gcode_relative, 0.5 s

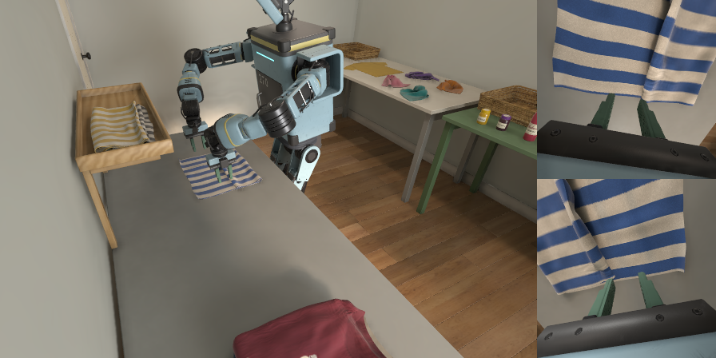R 411 -114 861, -7 0 -100, 100 1 -7, 40. L 389 201 865, -10 0 -100, -100 0 10, 39. Base. Camera 715 1285 1611, -36 -75 -56, -90 44 0

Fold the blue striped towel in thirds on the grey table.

T1 G91 G1 X8.2 Y0.4 Z7.8 A-0.1 B-0.3 C0.0 S40.1
T2 G91 G1 X11.4 Y0.1 Z7.6 A0.0 B-0.3 C0.0 S39.4
